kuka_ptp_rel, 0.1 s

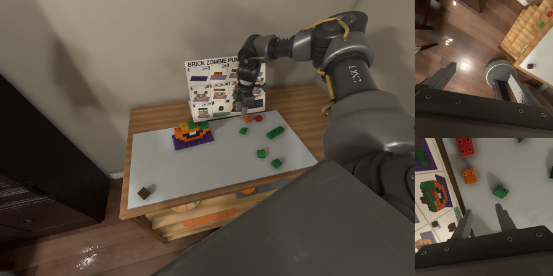R joints 106 49 -126 81 -67 14 45, 552 -475 102, 0 1 -100, -97 24 0, 48. L joints 146 39 -138 95 -81 40 131, 495 405 375, 0 0 -100, 0 -100 0, 110. Torso joints 683. Base. Head -30 50. Camera 117 -38 615, 56 -32 -77, -50 -87 0

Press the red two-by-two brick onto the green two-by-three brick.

R: PTP_REL {A1 -0.83, A2 1.12, A3 -0.84, A4 -3.36, A5 0.67, A6 0.92, A7 -4.03}
L: PTP_REL {A1 -0.01, A2 0.03, A3 -0.04, A4 -0.04, A5 0.01, A6 0.00, A7 -0.07}
